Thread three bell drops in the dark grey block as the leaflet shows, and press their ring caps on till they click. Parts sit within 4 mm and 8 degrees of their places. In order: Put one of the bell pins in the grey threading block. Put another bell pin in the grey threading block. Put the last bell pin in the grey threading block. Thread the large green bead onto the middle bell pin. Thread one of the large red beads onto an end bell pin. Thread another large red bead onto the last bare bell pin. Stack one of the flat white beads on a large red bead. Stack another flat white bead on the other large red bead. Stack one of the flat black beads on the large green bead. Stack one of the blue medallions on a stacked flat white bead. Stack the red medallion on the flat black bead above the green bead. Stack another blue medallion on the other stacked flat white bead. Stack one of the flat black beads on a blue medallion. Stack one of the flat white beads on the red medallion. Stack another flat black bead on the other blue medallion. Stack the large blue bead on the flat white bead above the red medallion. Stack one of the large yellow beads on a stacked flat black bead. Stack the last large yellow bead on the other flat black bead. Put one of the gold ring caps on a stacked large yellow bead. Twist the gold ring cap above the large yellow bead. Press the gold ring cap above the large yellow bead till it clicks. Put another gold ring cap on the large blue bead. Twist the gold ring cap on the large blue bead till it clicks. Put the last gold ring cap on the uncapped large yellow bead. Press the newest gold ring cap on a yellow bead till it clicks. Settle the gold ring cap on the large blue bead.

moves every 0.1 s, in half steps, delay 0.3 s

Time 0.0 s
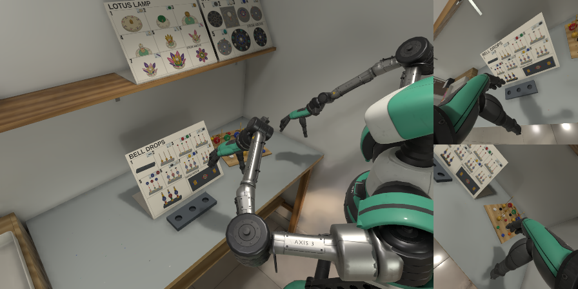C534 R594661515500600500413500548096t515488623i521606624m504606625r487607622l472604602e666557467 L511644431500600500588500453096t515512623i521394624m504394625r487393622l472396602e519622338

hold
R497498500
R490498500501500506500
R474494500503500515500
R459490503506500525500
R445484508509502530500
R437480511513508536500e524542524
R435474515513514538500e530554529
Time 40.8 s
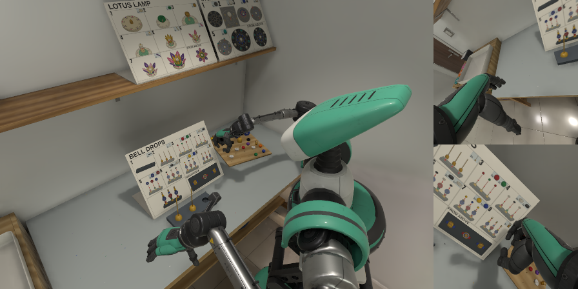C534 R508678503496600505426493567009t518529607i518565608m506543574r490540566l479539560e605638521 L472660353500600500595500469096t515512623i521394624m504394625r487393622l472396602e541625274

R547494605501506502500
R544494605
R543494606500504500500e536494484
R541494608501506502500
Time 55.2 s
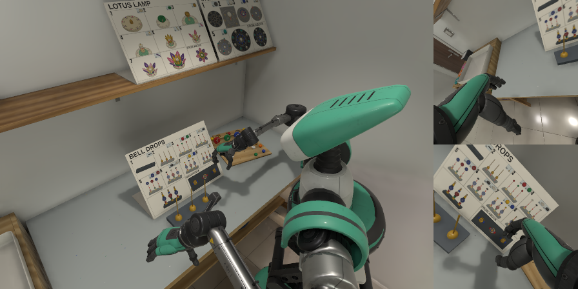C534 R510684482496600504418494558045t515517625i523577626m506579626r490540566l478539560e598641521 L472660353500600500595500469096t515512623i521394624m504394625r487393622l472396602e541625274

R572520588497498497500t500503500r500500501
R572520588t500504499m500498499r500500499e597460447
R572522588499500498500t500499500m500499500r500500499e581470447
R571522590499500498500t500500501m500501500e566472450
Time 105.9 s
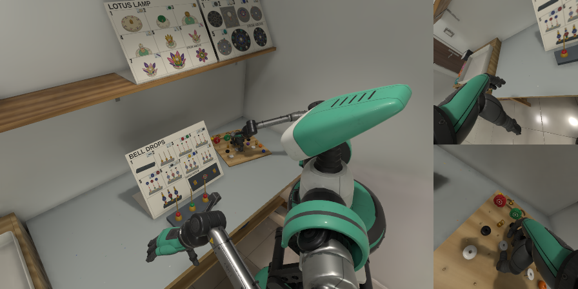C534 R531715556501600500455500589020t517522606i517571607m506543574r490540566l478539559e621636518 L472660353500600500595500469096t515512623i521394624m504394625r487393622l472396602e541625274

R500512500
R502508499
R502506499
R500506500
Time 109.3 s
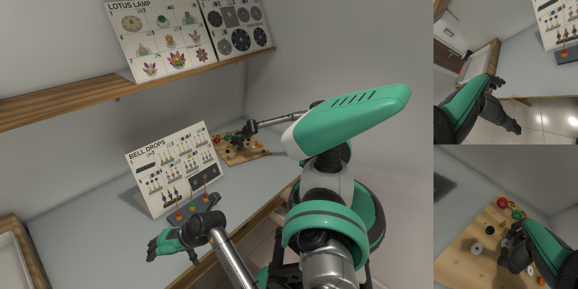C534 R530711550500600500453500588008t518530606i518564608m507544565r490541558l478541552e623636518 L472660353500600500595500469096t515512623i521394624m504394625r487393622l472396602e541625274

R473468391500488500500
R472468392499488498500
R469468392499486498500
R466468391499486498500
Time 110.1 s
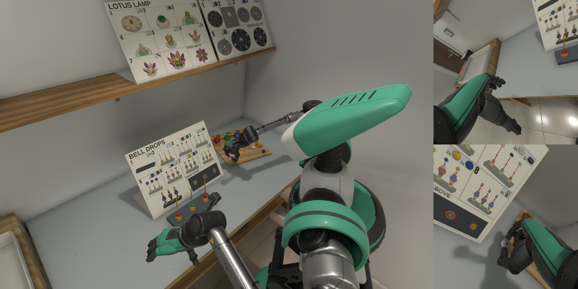C534 R519696505500600501438500579009t518530606i518563608m506545563r490542556l478542551e614636520 L472660353500600500595500469096t515512623i521394624m504394625r487393622l472396602e541625274

R447468403499488498500
R441466405500488500500
R438468408498486501500
R434466409498486501500e392488465
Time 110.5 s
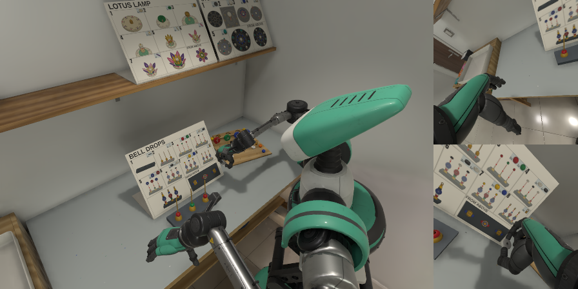C534 R509689484500600500432500573009t518530606i518563608m506545563r490542556l478542551e595637521 L472660353500600500595500469096t515512623i521394624m504394625r487393622l472396602e541625274

R432466413500488500500e396484458
R427466417500488500500e403484450
R423466418498488501500e410486443
R422468420498488501500e416486438
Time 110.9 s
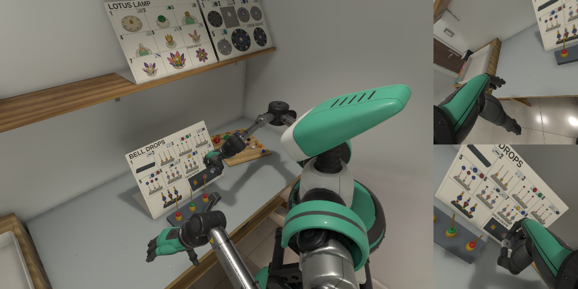C534 R496683465500600500425500566009t518530606i518563608m506545563r490542556l478542551e572636516 L472660353500600500595500469096t515512623i521394624m504394625r487393622l472396602e541625274

R423470421500488500500e422486433
R422474420500488500500e429488432
R424482423500488503500e438490429
R433502433500488503500e450500437
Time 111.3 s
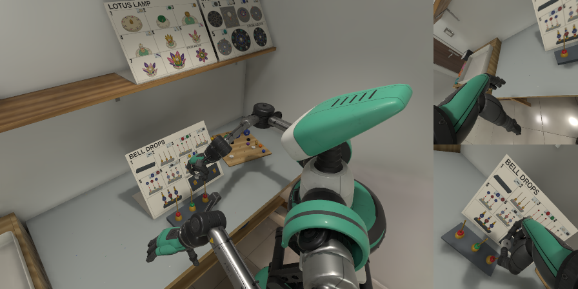C534 R480676447501600500420500560009t518530606i518563608m506545563r490542556l478542551e552632504 L472660353500600500595500469096t515512623i521394624m504394625r487393622l472396602e541625274

R447516448500490503500e465506451
R469530471
R486528491
R497518500t498502499r500501499l500500499
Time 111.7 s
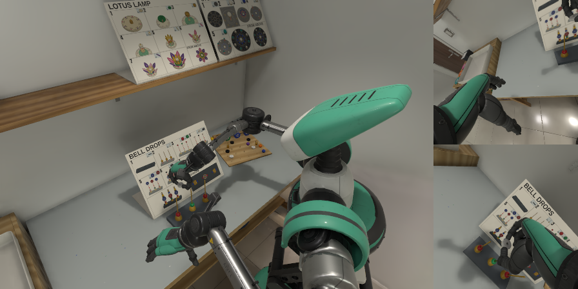C534 R465674432501600500415501553009t518530606i518563608m506545563r490542556l478542551e539630489 L472660353500600500595500469096t515512623i521394624m504394625r487393622l472396602e541625274

hold
hold
hold
hold
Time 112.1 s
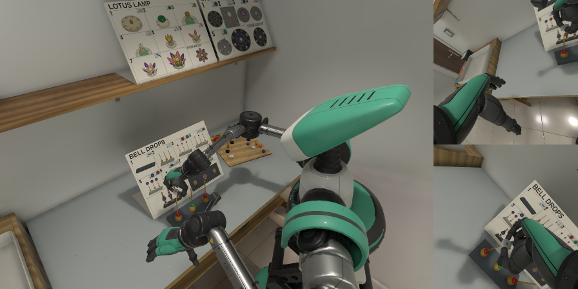C534 R463679429500600500415500552009t518530606i518563608m506545563r490542556l478542551e536633485 L472660353500600500595500469096t515512623i521394624m504394625r487393622l472396602e541625274

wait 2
R500500500
R500506500
R499510498
R499512498
R499510498
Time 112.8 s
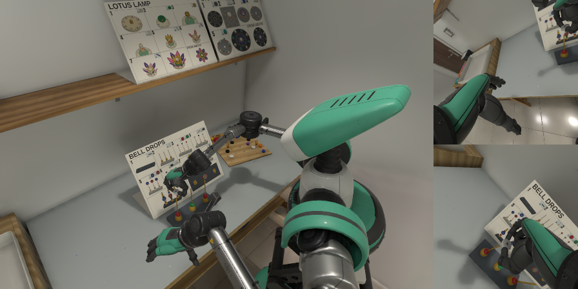C534 R463679429500600500415500552009t517530606i518564608m506545563r490543556l478542550e536633485 L472660353500600500595500469096t515512623i521394624m504394625r487393622l472396602e541625274

R499510498
R499512498
R499512498
R499512498
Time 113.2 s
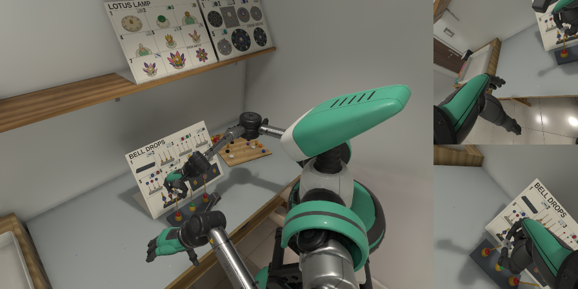C534 R462681429500600500415500552009t517530606i518564608m506545563r490543556l478542550e536634485 L472660353500600500595500469096t515512623i521394624m504394625r487393622l472396602e541625274

R498510501
R498510504
R498508507
R500510506
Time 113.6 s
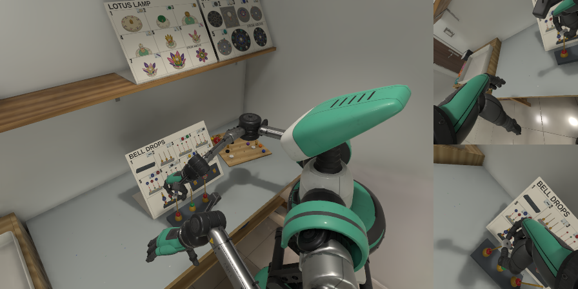C534 R462684429500600500415500552009t517530606i518564608m506545563r490543556l478542550e536635484 L472660353500600500595500469096t515512623i521394624m504394625r487393622l472396602e541625274

R500510503
R500510500
R500506500
hold
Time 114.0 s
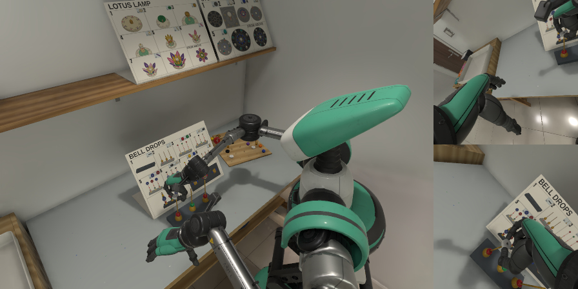C534 R462686429500600500415500552009t517530606i518564608m506545563r490543556l478542550e536636485 L472660353500600500595500469096t515512623i521394624m504394625r487393622l472396602e541625274

hold
R502520499
R502542499e502512499
R500560500
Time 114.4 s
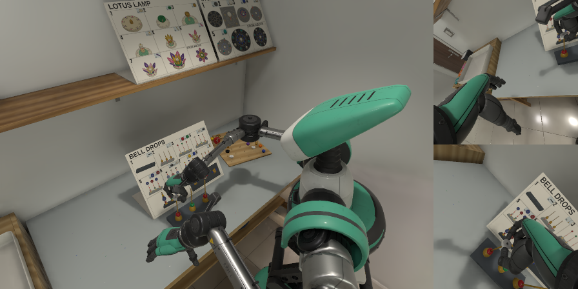C534 R461687430500600500415500552009t517530606i518564608m506545563r490543556l478542550e536637485 L472660353500600500595500469096t515512623i521394624m504394625r487393622l472396602e541625274

R498566501
R500560500
R500538500
R500518500
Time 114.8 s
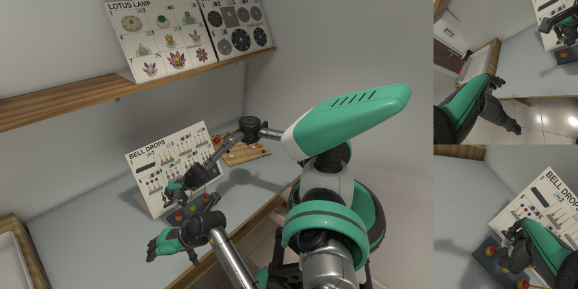C534 R461694429500600500415500552009t517530606i518564608m506545563r490543556l478542550e536640484 L472660353500600500595500469096t515512623i521394624m504394625r487393622l472396602e541625274

hold
hold
hold
hold
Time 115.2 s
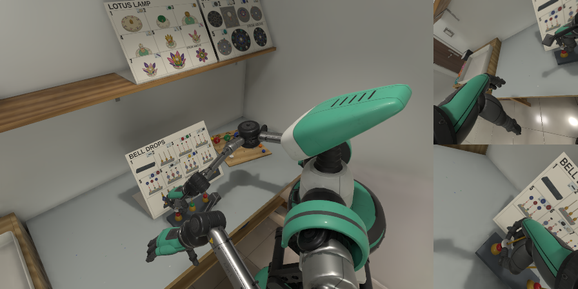C534 R461704430500600500415500552009t517530606i518564608m506545563r490543556l478542550e536644484 L472660353500600500595500469096t515512623i521394624m504394625r487393622l472396602e541625274

Rt500501500i501494497
Ri500498499
Rt500499500i500501500
hold
Rt500498500i500502500
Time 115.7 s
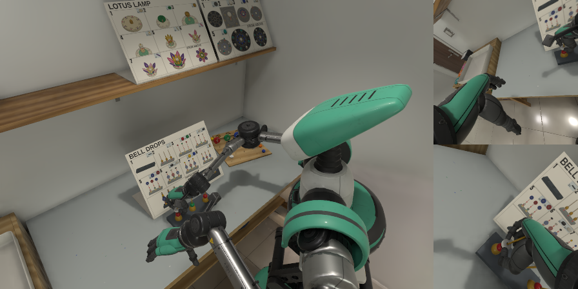C534 R461704429500600500415500552009t517530607i518563608m506545563r490543556l478542550e536644484 L472660353500600500595500469096t515512623i521394624m504394625r487393622l472396602e541625274

Rt500497501i500502500
Rt499494500i499506499m500500502r500499501l500499501
Rt499494500m500499506r500499502l501497503
Rt499496499m500498507r500498506l500499504
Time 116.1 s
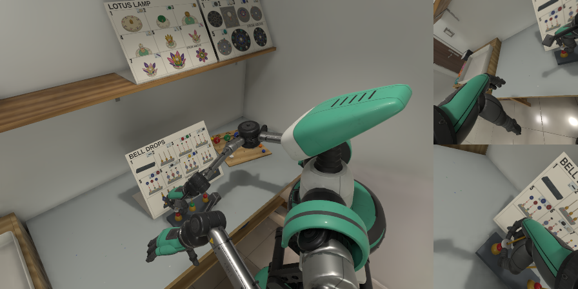C534 R461704429500600500415500552012t517528607i517566608m506545563r490543556l478542550e536644484 L472660353500600500595500469096t515512623i521394624m504394625r487393622l472396602e541625274

Rm500499507r500499504l501499503
R502496499m500500505l501500506
R502478499r500500502l501499504
R501454502t501500500m500501502l500500504
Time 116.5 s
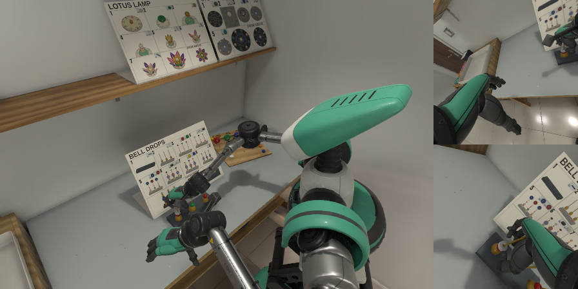C534 R461704429500600500415500552020t516522606i517571607m506543569r490541560l478540554e536644484 L472660353500600500595500469096t515512623i521394624m504394625r487393622l472396602e541625274

R501428502r500500502l500500502e500462506
R501412502r500500502e500454506
R505418506r500500502
R513440515r500500502
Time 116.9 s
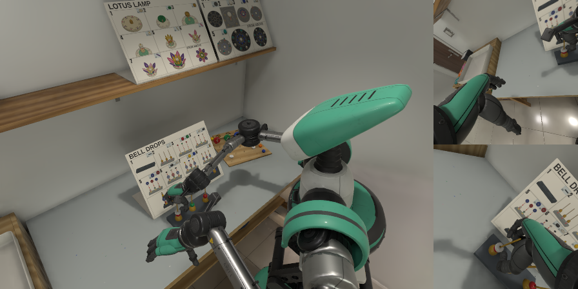C534 R462698429500600500415500552020t517522606i517571607m506544574r490541562l478539559e536643484 L472660353500600500595500469096t515512623i521394624m504394625r487393622l472396602e541625274

R533460540500504500500r500500502
R552474566500506500500
R565488584500508500500e562492576
R572496591499508498500e573494577
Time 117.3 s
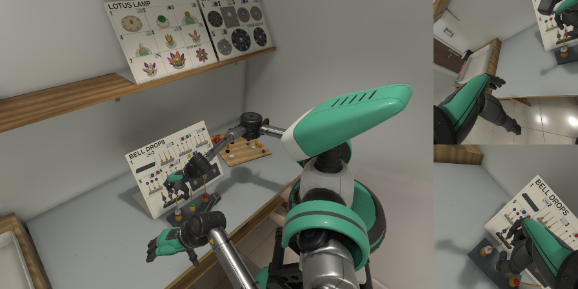C534 R463682432500600500415500552021t517522606i517571607m506544574r490541565l478539560e537635486 L472660353500600500595500469096t515512623i521394624m504394625r487393622l472396602e541625274

R573500593500508497500e580498573
R574502590502508499500e586502568
R574504590502508499500e594502561
R572504591500508497500e603502556
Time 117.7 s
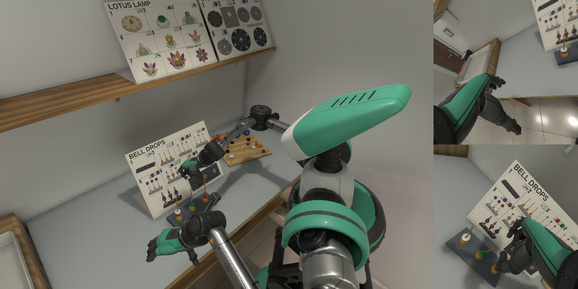C534 R477680449499600500418500557021t517522606i517571607m506544574r490541566l478539560e549633501 L472660353500600500595500469096t515512623i521394624m504394625r487393622l472396602e541625274

R570502595499508498500
R570508595500508497500
R566510596502508499500
R563514596502508499500
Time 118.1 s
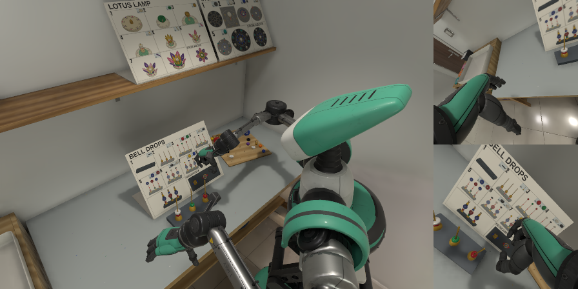C534 R492680468499600500421500561021t517522606i517571607m506544574r490541566l478539560e568634514 L472660353500600500595500469096t515512623i521394624m504394625r487393622l472396602e542625274

R559518597500508500500
R555522599500508500500
R552528601500508500500
R546532601502508499500
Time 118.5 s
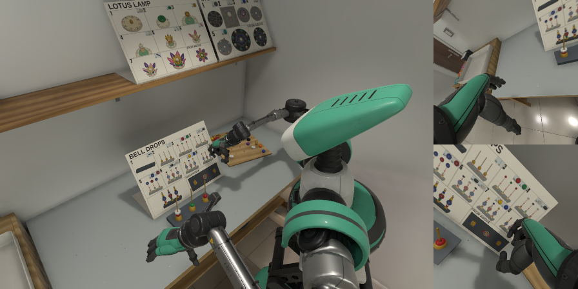C534 R505683489500600500425500566021t517522606i517571607m506544574r490541566l478539560e592635521 L472660353500600500595500469096t515512623i521394624m504394625r487393622l472396602e542625274

R539540602502508499500
R532546600500506500500
R527550601500506500500
R523552596500508500500
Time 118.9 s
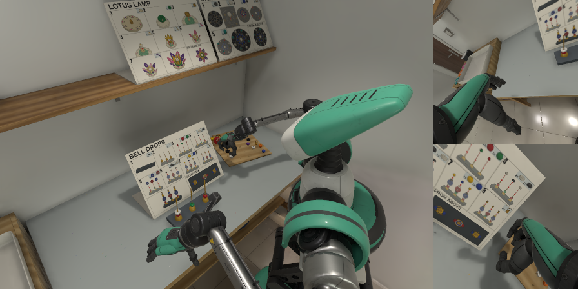C534 R515689510500600500429500570021t517522606i517571607m506544574r490541566l478539560e613635520 L472660353500600500595500469096t515512623i521394624m504394625r487393622l472396602e542625274

R520558586
R518560572501506502500
R513550545
R504536520
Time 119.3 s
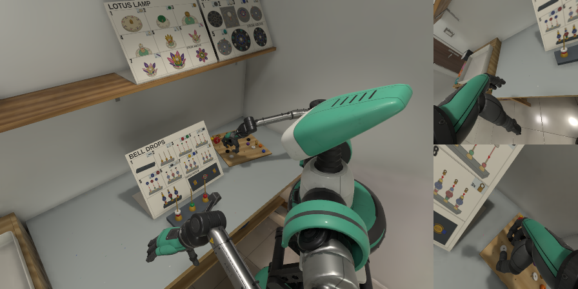C534 R520700530500600499432501573021t517522606i517571607m506544574r490541566l478539560e621634518 L472660353500600500595500469096t515512623i521394624m504394625r487393622l472396602e542625274

R501520504
hold
hold
hold
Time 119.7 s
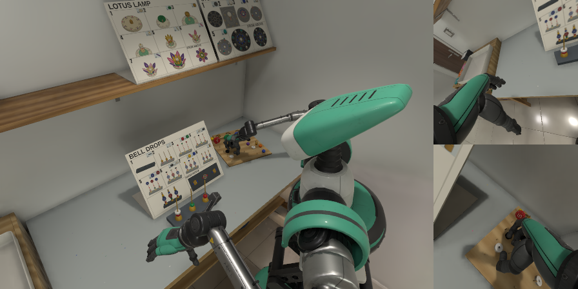C534 R523710539500600500433500575021t517522606i517571607m506544574r490541566l478539560e621635518 L472660353500600500595500469096t515512623i521394624m504394625r487393622l472396602e541625274

hold
R500502500
R500506500
R500510500
R502512499
R502512499
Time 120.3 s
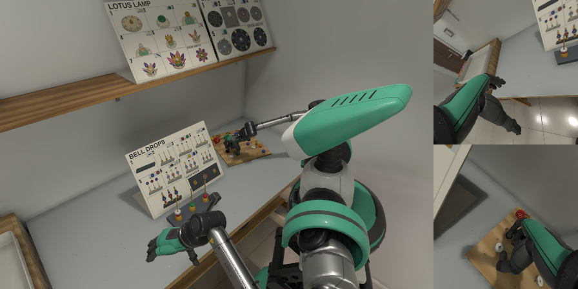C534 R523710539500600500434500575021t517522606i517571607m506544574r490541566l478539560e621635518 L472660353500600500595500469096t515512623i521394624m504394625r487393622l472396602e541625274

R502510499
R499510498
R499510498
R500512500
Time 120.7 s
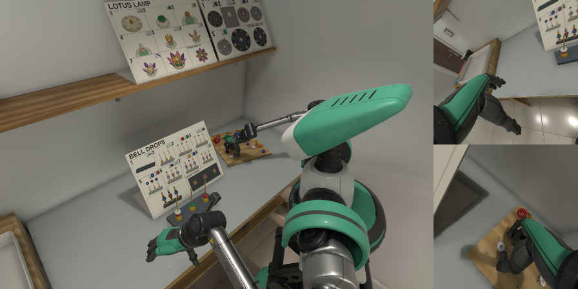C534 R523713539500600500434500575021t517522606i517571607m506544574r490541566l478539560e620635518 L472660353500600500595500469096t515512623i521394624m504394625r487393622l472396602e541625274

R500512500
R500512500
R501510502
R501510502
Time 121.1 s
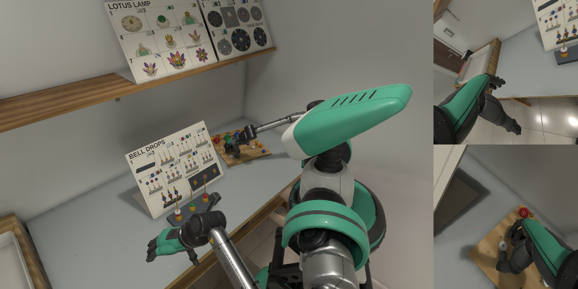C534 R523715539500600500433500575021t517522606i517571607m506544574r490541566l478539560e620636519 L472660353500600500595500469096t515512623i521394624m504394625r487393622l472396602e541625274

R502512499
R500510497
R500506500
R500506500
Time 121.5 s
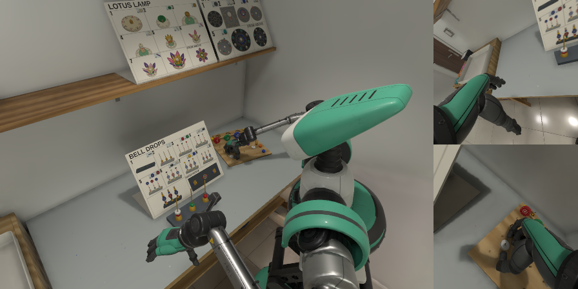C534 R523717539500600500434500575021t517522606i517571607m506544574r490541566l478539560e619636519 L472660353500600500595500469096t515512623i521394624m504394625r487393622l472396602e541625274

R500506500
R500500500
hold
Rt500500501
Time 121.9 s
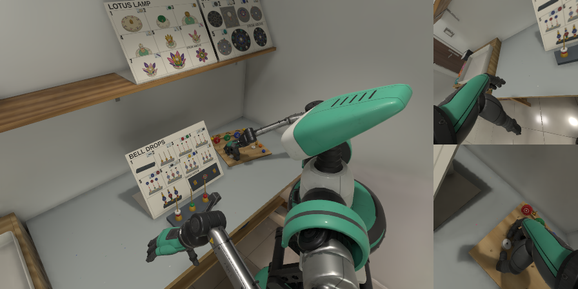C534 R523719539499600500434499575021t517522606i517571607m506544574r490541566l478539560e618637519 L472660353500600500595500469096t515512623i521394624m504394625r487393622l472396602e541625274

hold
hold
hold
R500500500t500502500i500499500
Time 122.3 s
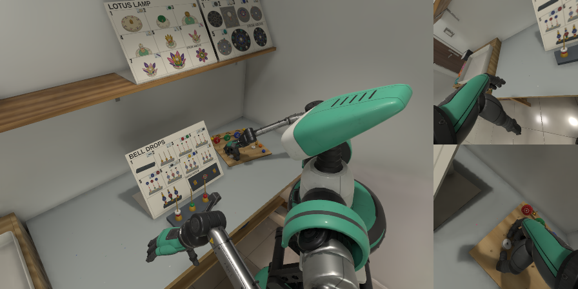C534 R523719539500600500434500575020t517522606i517571607m506544574r490541566l478539560e618637519 L472660353500600500595500469096t515512623i521394624m504394625r487393622l472396602e541625274

Rt500505500i500496501
hold
Ri501495500
Ri501495500
Rt501502500i501495500
Ri500495500
Rt500499500i500499500
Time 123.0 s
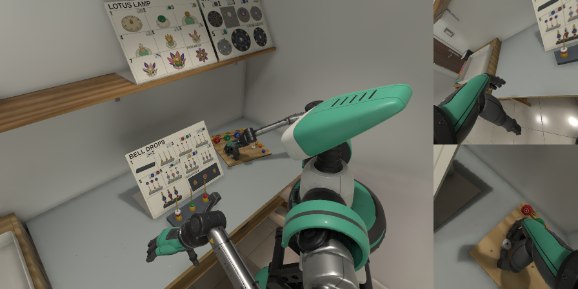C534 R523719539500600500434500575014t517527607i517567608m506544574r490541566l478539560e618637519 L472660353500600500595500469096t515512623i521394624m504394625r487393622l472396602e541625274

Rt500501499i500498499m500500499r500500499l501500499
Rt500504498i501496498m500500497r500500497l501500497
Rt500505498i501496498
Rt500505498i501494497m500500497r500500497
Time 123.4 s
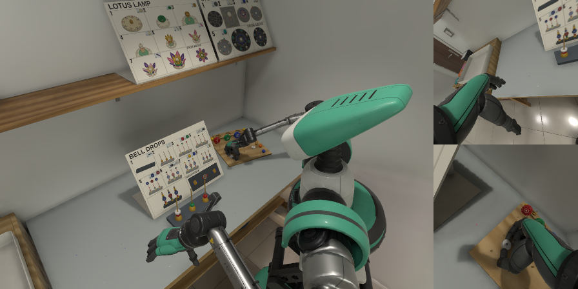C534 R523719539500600500434500575011t518527607i518563608m507544574r490541566l478539560e618637519 L472660353500600500595500469096t515512623i521394624m504394625r487393622l472396602e541625274

Rm500500497r500500497l501500497
Ri501493497m500500497
Rm500500497r500500497
Rm500500497r500501497l500500498
